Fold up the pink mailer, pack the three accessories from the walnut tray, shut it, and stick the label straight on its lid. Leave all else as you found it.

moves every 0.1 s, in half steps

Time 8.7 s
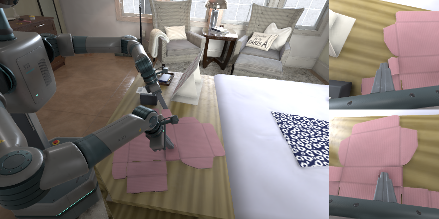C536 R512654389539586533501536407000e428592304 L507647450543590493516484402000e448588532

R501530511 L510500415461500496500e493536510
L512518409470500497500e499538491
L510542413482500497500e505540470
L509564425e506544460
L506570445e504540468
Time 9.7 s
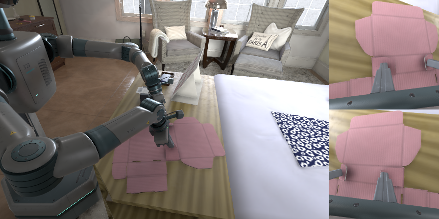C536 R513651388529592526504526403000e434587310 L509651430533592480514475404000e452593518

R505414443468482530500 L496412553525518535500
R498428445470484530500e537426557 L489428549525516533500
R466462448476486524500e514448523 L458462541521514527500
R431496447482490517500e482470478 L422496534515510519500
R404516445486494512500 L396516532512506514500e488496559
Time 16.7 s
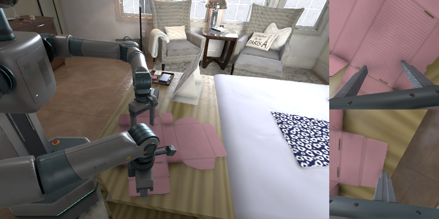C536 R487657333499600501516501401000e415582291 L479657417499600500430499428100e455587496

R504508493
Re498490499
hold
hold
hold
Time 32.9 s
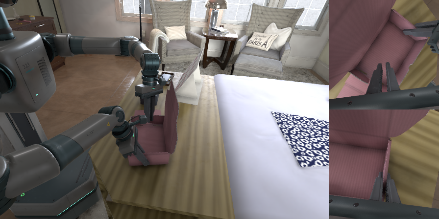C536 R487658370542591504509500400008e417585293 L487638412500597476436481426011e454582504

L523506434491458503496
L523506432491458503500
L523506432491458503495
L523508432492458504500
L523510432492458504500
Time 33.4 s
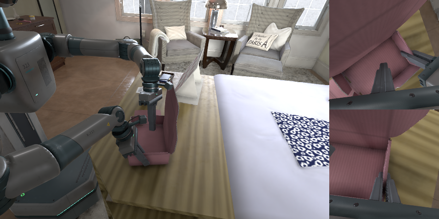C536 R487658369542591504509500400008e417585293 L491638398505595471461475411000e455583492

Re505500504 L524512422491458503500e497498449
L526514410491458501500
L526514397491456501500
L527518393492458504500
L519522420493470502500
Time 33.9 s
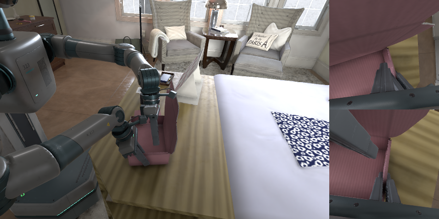C536 R487658369542591504509500400008e417585293 L496640376513594467497468405000e452584473

L512528455
L506530487
L505528497
L504524499500500500500
hold
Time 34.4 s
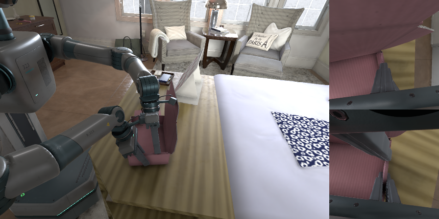C536 R487658369542591504509500400008e417585293 L498644371516593466503465406000e451586468

hold
hold
R502508492499500502507 L504530499
R503510490 L504536499
R504510489 L504544501
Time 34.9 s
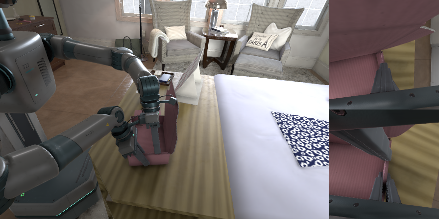C536 R487658369543590504509500400008e417586293 L498644371516592465503464407000e451587468

L504548501
R503508490499502502507 L504550501
hold
hold
hold
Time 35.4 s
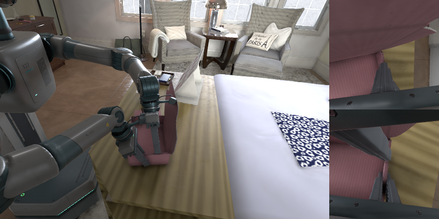C536 R487658369543590503509500400009e417586293 L498644371516592464503463407000e451588469

R503506490499500502500 L504548501
hold
R503506490
R504508489 L504552501
R504512487 L504560501
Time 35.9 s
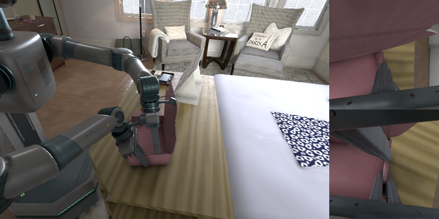C536 R487658369543590504509500400009e417586293 L498644371516592464503463407000e451588469

L504562501
Le501514504
hold
hold
hold
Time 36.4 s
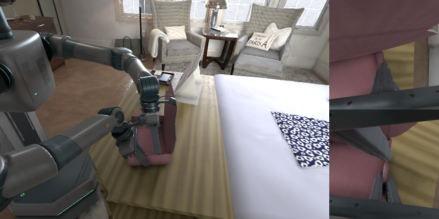C536 R487659369543590504509500400008e417586293 L498644371516592463503462407000e451588469

R502512492499502502490 L501520511
R503510499 L499484525510500501500
R503510499 L491470562514500502500e516458562
L484462593514500502500e520456592
L478476619515498505500e518466612
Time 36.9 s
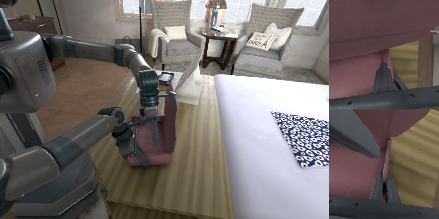C536 R487659369543590504508500400008e417586293 L496640380515594469504468405000e453583477

L478490625515498507500e513474615
L477496627514500509500e507480618
L475500626514500509500e500482613
L475500626514500509500
L475504626515500507500
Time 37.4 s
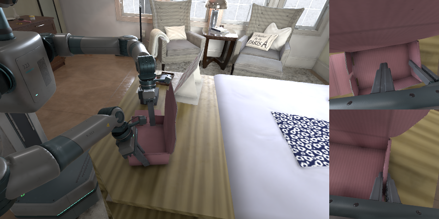C536 R487659370543590504508500400008e417586293 L490638409511597479506478403000e455579501

L477504627515500507500
L475510626514500509500
L475514626513500510500e480494605
L476518624516500509500e478494598
L476528623514500509500e472498596
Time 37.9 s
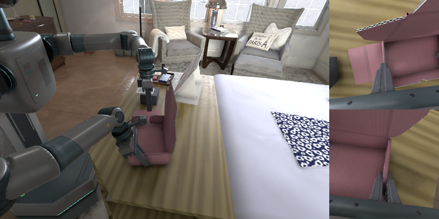C536 R487659370543590504508500400008e417586293 L485639438507599489508488401000e451578523

L478542617514502509500e471512592
L482560612512506508500e467520592
L484568604510508507500
L484578600509508505500
L484576591509508505500
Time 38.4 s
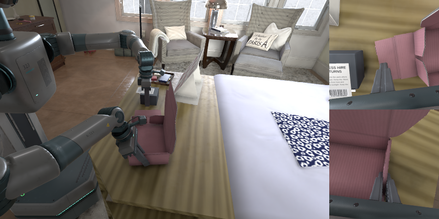C536 R487659370543590504508500400008e417586293 L480652464502600497504497400000e445583541

L489552562507506504500
L495526528
hold
L503504499
hold
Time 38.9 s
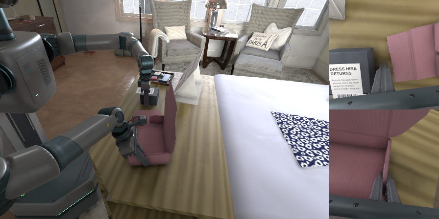C536 R487659370543590504508500400008e417586293 L478658472500600500501500400000e442586546

L503506497
L504514495
L503524490
L504522487
L503516482
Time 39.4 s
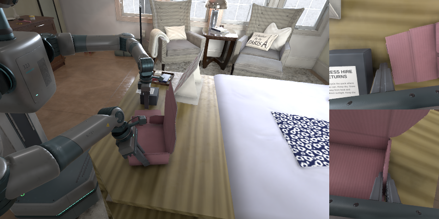C536 R487659370543590504508500400008e417586293 L478661470500600500501500400000e443588545

L504508480
L504506480501500496500
L503502484501500484500
L504500489499500468500
L502498492499502458500
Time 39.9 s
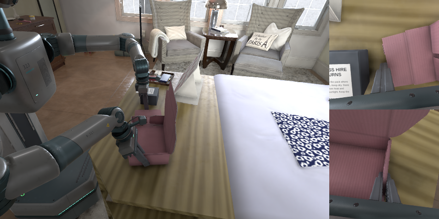C536 R487659369543590504508500400008e417586293 L479661468513599501502501400000e443588544

L502496494499502456500
L502496494499502456500
L502494492499498458500e487504521
L500488492499484470500e497500503
L499480491498474485500e505494489
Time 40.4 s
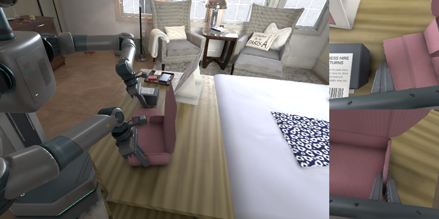C536 R487659369543590503509500400008e417586293 L479658467542591504507501400000e442588547

L499470489499476496500e508484488
L502464488
L503454482
L503448476496500501500
L506442462485500500500
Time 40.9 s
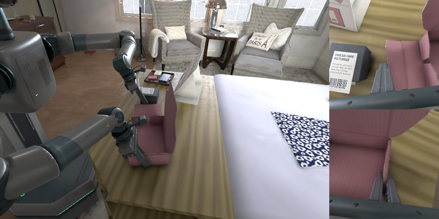C536 R487659369543590503508500400008e417586293 L479648464542591506515499401000e444583543

L506436447475500499500
L508438427467500498500e494484513
L509444411463502497500e499494502
L510462400463502497500e504510495
L509484398461502496525e502528492
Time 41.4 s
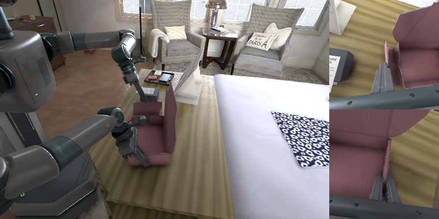C536 R487659369543590503508500400008e417586293 L480635447544588483515474404000e445581541

L507510410463504497500
L506528427468506496540
L508540442478510495500
L509542450489510495500
L507538456507508498500
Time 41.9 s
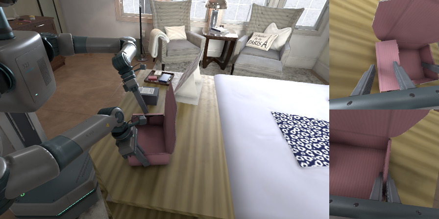C536 R487659369543590503508500400008e417586293 L482641432546582465509457410052e445592539

L506532462521504500495
L503532471535502502500
L503536484541500504495
L502540494544500505500e525464420
R503508499499500504500 L502542501542500505500
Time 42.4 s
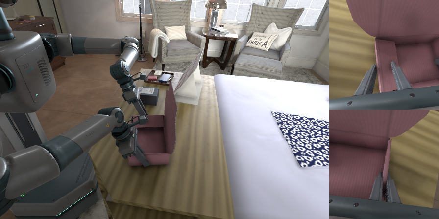C536 R487659369543590503508500400008e417586293 L482648428544589489508483402043e452588521

L501530503530500503500
hold
hold
hold
R501508498
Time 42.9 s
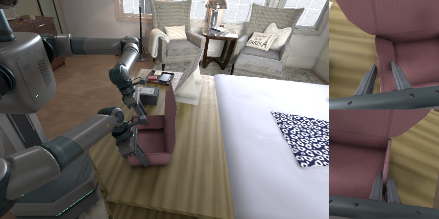C536 R487659370543590503508500400008e417587293 L482650428543590497508493401043e453585513

hold
L502512501502500501500
L501536503508500500500
L501560504514500502496
L503558505514500502500
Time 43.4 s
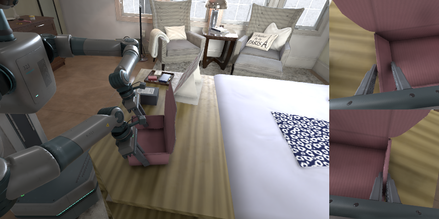C536 R487659370543590503508500400008e417587293 L482656429542591502508498400039e454587511

L502536507508500500490
L501516509
R503508497499500504518 L501508511500500500468
L500506513
R503500497e507484504 L500504513
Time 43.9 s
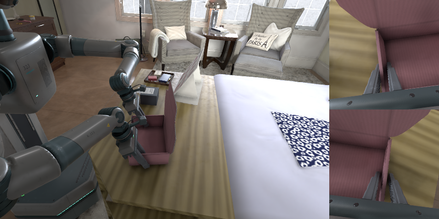C536 R487659370542591503508499400026e418587294 L482658431543590502508498400014e453589512

R503462499500500508500
R501422503499500516500
R503400516502500521500 L502506501
R506404535505498525500
R514438569511498524500e553456552
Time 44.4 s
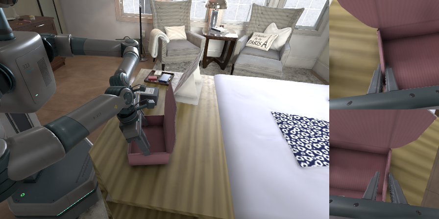C536 R487641374530595505509502400026e421577297 L482658432543590504508500400008e453589512

R519472600516496522500
R524496618521494521500
R522502624521494519494
R520504626522494515500
R513506626520496510488e554508575
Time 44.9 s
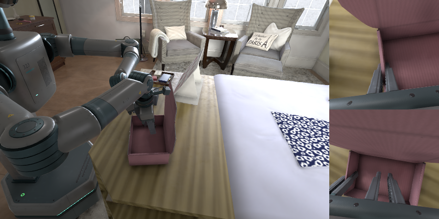C536 R492639401514597521511519403010e436577313 L482658432543590504508500400008e453589512

R507512624518498508500e550506576
R505512625517498505490
R503514625518498503500
R503514618516498503500
R503520578512498502500
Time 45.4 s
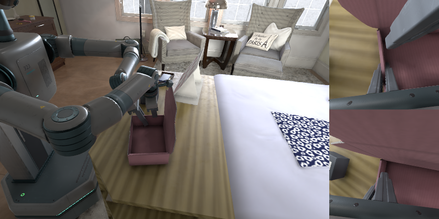C536 R492641429510594533512532406000e446581329 L482658432543590504508500400008e453589512

R501524536
R503528505
R501528498
R503522497
hold
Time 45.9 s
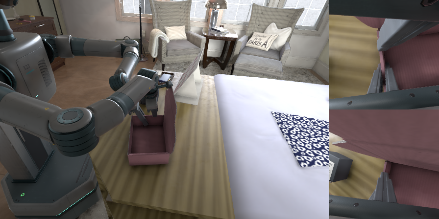C536 R492644432510593535512534407000e447584332 L482658432543590504508500400008e453589512

hold
R503528497 L501506503499500502507
R503534497 L502506507
R503542497 L501508509
R504548495
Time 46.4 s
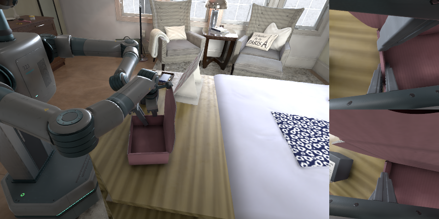C536 R492644432510593536512535407000e447584332 L482658432543590503508499400008e453589513

hold
R502548492
L503506505501500503507
hold
hold
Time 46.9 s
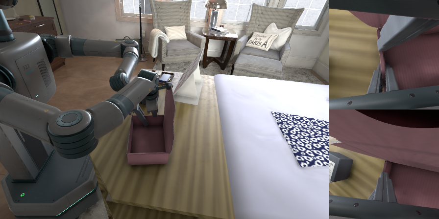C536 R492644432510592537512536407000e447585331 L482659432543590503507499400008e453590513

hold
hold
R503508476492502500500 L502498501501498503517
R502478453491502501500 L503496497501500503500
R503468415489502501500
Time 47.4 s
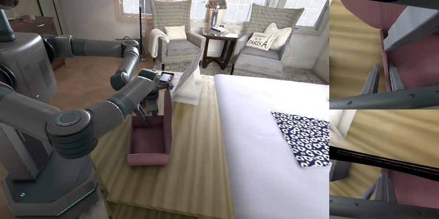C536 R493643428509594534511533406000e446584330 L482658433542591503507500400025e453589513

R502466387489502501500e468460442 L502492494
R499480370489502503500e463470436 L499468497
R500488366488502505500e461478437 L501440498499500502500
R502490366490500505500e458478439 L504410499500500513500
R502494366490500505500 L505406506499498525506
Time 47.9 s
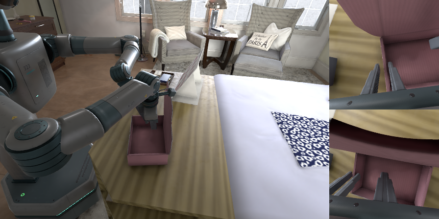C536 R492637398508596526509526404000e437579314 L482646432538592503507500400025e453583513

R502492366490500505500 L512430542497488524500
R500492366488500505510 L518466583495478517505
R497488367484492505509 L523494614495470511500e474496605
R496484367480484504517e466472466 L525500623495468509506
R494480364478476504500 L523502620496468507500
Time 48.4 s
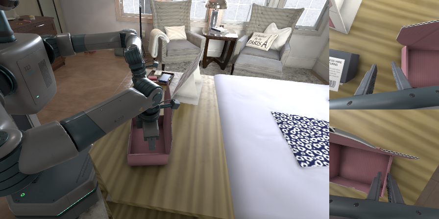C536 R492634368503599516515515402017e427576302 L486638453526596504526497403042e450578528

R495478362476474503510 L524500618496468507505
R502478366476472503500 L523504620496468507500
R515478379476470503504 L525504621495468509506
R522482415482464503500 L525504621495468509500
R525488453491458501504 L526504619496468507505e450500585
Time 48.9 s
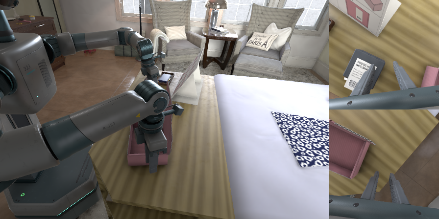C536 R493628342500600500539501408035e422572298 L491638481519598506550496413058e441580548

R527494481496454501500e512484514 L524504618496466507500
R528496490498454499504 L524504618496466507506
R533494496500454500500 L523504620496468507500
R535496496500454500504 L523506620496468507505
R538494499500454500500 L526506619496468507500
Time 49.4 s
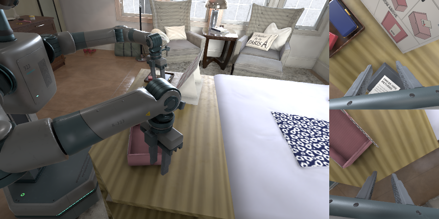C536 R500626340499600500569500428043e425571301 L496639509512599505571496429069e432580563

R540494500500454500504 L526506619496468507506
R539494502501454498500 L524510618496468507500
R539494502501454498504 L524514618496468507505e463502539
R538494499498454499500e522486530 L524520617496468507500
R540494500498454499504e523482532 L524522617496468507506
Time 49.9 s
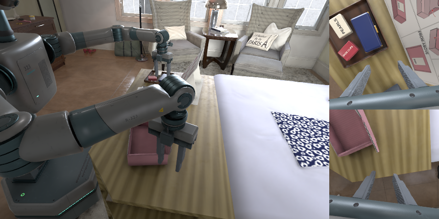C536 R508623341500600500591500458055e431570308 L501641536504600503586498450086e425581570

R540494500500456500500 L523524614494468506500
R540494500500456500504 L523530614496468507500
R540494500500454500500 L521544607496474505500
R536494499500456500500 L517556593
R525498500500470500500 L511544560502494501500
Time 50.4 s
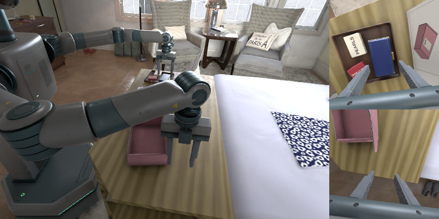C536 R516621341500600500600500492059e437569316 L506650561499600499595500467086e423585572

L506524527
hold
R503504497501500498500
hold
hold
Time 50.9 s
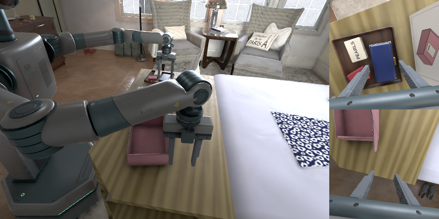C536 R517621341501600500600499495059e438568317 L506651563500600500595500468086e423586572

L500510500500496500500
L499518502498494499500
L499526502
L500528500
L501522498
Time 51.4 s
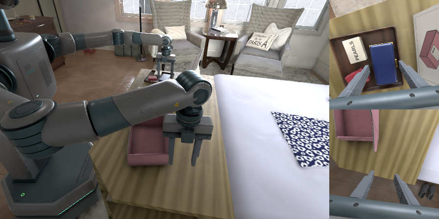C536 R517621342501600500600499495059e437568317 L506655563500600499595500470086e423588572

L501516498
hold
hold
hold
L503506499500500500496
hold
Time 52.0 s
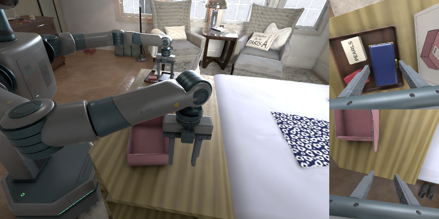C536 R517621341501600500600499495059e438568317 L506656563500600499595499470086e423588573

L501506498502500501496
hold
L500504500501500503496
L500504500499500502500
L501504498499500502496
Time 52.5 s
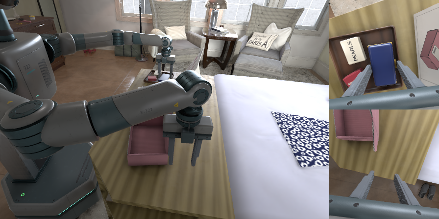C536 R517621341501600500600499495059e438568317 L506656563501600500595499470076e423588572

hold
R505504497500498500505 L501498496
R514500496500484500500 L498464485500502500500
R525496495500468500504 L495428469500504500496
R531492495499458502500 L487420433500512500496e495462509
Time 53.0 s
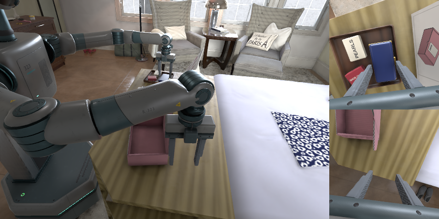C536 R519620341501600500600500504068e439568319 L505650561501600500595499469070e422586573

R530494497499460502500 L483442413502518501500
R521498498500474500500 L487472433501514503496
L495492469
L500500492497502501496
L501502496
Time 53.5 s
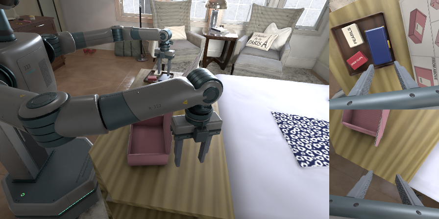C536 R523619341500600500597500522068e442567324 L503642549500600500592500462060e423582572

L501504498500500500496
hold
L503504499500500500496
hold
L501502498500500500496
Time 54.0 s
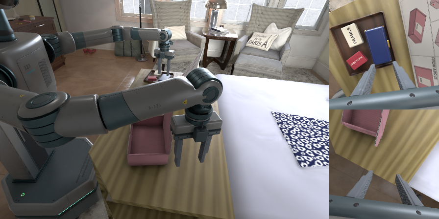C536 R523619341500600500598500522068e442567324 L503642549501600500592499461052e423582572

L501502498
L501502498500500500496
hold
L501502498500500500496
hold
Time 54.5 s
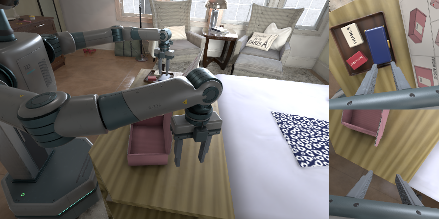C536 R523619341500600500598500522068e442567324 L503642549501600500592499461040e423582573

L503502499500500500496
hold
L503502499500500500496
hold
L501502498502500501496
